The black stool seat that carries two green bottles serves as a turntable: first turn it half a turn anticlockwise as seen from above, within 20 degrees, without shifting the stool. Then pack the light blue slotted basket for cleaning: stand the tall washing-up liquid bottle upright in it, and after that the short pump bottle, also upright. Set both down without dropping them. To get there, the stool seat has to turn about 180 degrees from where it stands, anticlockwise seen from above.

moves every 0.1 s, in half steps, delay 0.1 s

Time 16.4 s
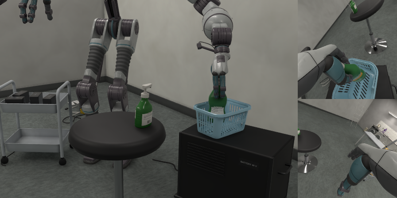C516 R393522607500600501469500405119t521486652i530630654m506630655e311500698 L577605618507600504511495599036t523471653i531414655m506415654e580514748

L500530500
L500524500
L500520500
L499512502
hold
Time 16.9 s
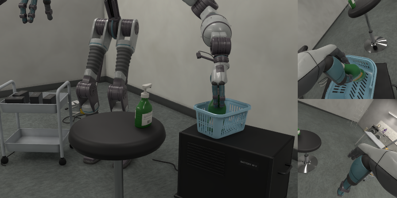C516 R393522607500600501469501405119t521486652i530630654m506630655e311500698 L577613618507600504511495599036t523471653i531414655m506415654e578517746

hold
L500494500
hold
L500498500
L500502500
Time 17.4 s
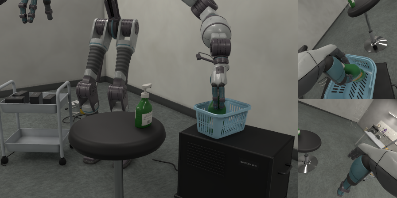C516 R393522607500600501469501405119t521486652i530630654m506630655e311500698 L577613618507600504511495599036t523471653i531414655m506415654e578517746

L500504500
hold
hold
Lt501478495i498518496
hold
hold
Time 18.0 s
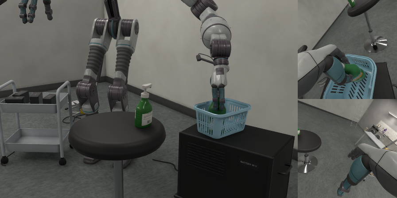C516 R393522607500600501469501405119t521486652i530630654m506630655e311500698 L577615618507600504511495599036t522471653i529414655m506415654e577517746

hold
L500498500
L502498501
hold
hold
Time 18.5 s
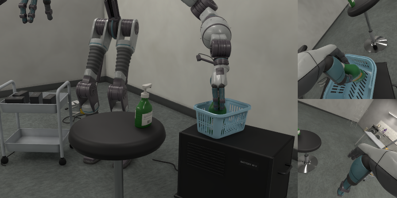C516 R393522607500600501469501405119t521486652i530630654m506630655e311500698 L578615618507600504511495599036t522471653i529414655m506415654e577517746

hold
L500504500
L500508500
hold
L499508502
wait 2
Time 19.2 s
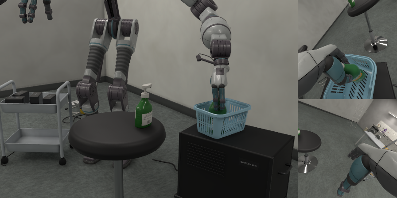C516 R393522607500600501469500405119t521486652i530630654m506630655e311500698 L578615618507600504511495599036t521471653i529414655m506415654e577517746

L501510503t501489498i500509498m500502499
L501508503t501500500i500500501m500501500
L499504502t500501500i500499500m500499500
L499502502
L499500502i500499499m500498500
L499494502t500500499i500498500m500498500
